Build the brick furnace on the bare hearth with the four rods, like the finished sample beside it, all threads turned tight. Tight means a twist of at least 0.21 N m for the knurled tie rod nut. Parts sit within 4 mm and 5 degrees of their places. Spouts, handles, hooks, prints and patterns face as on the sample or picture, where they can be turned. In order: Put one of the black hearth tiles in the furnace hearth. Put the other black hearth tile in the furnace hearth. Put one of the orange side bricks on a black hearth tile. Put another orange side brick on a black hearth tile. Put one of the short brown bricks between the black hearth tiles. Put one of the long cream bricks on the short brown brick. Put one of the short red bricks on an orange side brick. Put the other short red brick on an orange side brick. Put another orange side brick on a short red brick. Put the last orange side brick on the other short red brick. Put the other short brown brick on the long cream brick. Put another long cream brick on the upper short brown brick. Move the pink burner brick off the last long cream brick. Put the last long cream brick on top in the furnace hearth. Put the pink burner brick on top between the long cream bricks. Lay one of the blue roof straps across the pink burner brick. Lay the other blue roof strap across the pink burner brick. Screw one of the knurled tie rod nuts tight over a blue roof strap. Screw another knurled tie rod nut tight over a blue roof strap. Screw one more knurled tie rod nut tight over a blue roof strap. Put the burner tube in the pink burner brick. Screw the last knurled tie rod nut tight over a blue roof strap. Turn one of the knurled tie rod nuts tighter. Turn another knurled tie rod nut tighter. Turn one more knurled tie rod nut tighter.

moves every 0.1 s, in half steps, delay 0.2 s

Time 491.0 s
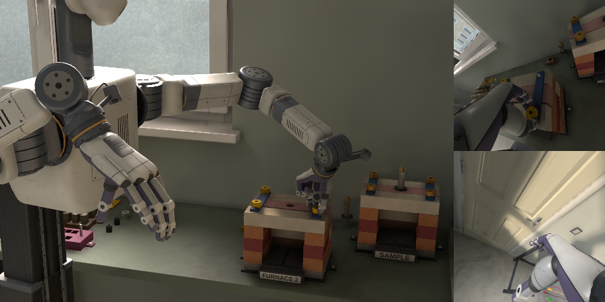C517 R467601485500600500591500459096t515488623i521606624m504606625r487607622l472604602e373591477 L563673674500600500526500403021t516471624i524435625m506436625r490459565l479461559e520597707

L499500502500612500500l500500498
L500500500500612500500r500500497l500500498
L500500500500612500500t500487497r500500497l500500498
L500500500498614499500t500485495i499507498m500507497l500499498
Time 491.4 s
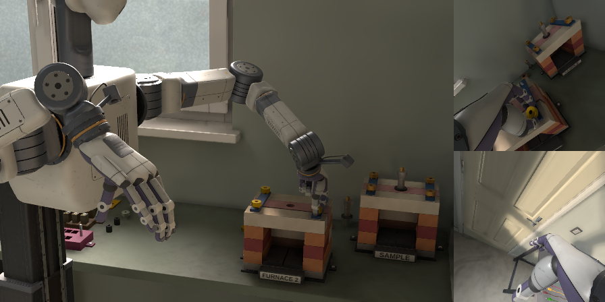C517 R467601485500600500591500459096t515488623i521606624m504606625r487607622l472604602e373591477 L563673674500600500459500409020t516471624i524436625m506436625r490460561l479460555e512596717

L500500500498614499500t500488497i499505499m500505498r500499497l500499498
L500500500500610500500t500487497i499506499m500506498l500499498
L500500500500606500500t500485495i499508498m500507497e427504543
L501500498498594499500t500484495m500508497r499499499l500499499
